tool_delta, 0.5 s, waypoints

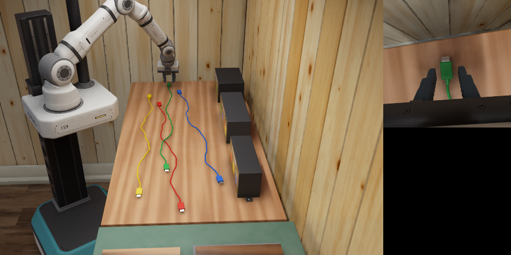R -127 898 2018, 0 94 34, 100 1 -3, 35. Base. Camera 935, 0 51 86, 100 0 0

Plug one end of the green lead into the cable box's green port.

R495498517500500499500 B500500500
